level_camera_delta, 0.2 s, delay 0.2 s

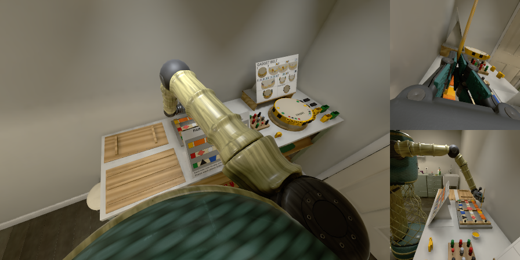R 37 665 827, 93 -2 37, 37 -1 -93, 7. Base. Head -27 50. Camera 818, 0 76 65, 100 0 0

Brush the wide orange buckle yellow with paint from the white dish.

R491489506500500500493 B500500500
